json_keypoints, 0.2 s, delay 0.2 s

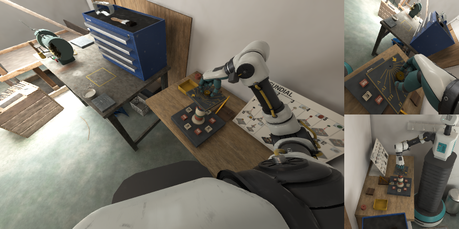R 411 -281 279, -3 -1 -100, 76 65 -3, 21, tips 15 22 125, 15 72 125, 6 43 74, -10 40 66, -21 39 60. Base. Camera 61 -23 679, 55 -14 -82, -25 -97 0
{"arm": {"points": [414.6, -279.6, 399.3, 395.8, -294.9, 280.0, 427.0, -267.9, 278.8], "thumb": [14.7, 21.5, 124.7], "index": [14.9, 72.4, 125.2], "middle": [6.3, 43.2, 74.1], "ring": [-9.8, 40.0, 66.0], "little": [-21.5, 38.8, 59.9]}, "base": [0.0, 0.0, 0.000]}

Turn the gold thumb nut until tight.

{"arm": {"points": [415.6, -277.2, 398.5, 404.3, -298.4, 279.1, 422.1, -261.3, 278.0], "thumb": [14.7, 21.6, 124.7], "index": [14.8, 71.9, 125.2], "middle": [6.7, 43.3, 74.1], "ring": [-9.8, 40.5, 65.8], "little": [-21.1, 39.3, 59.6]}}
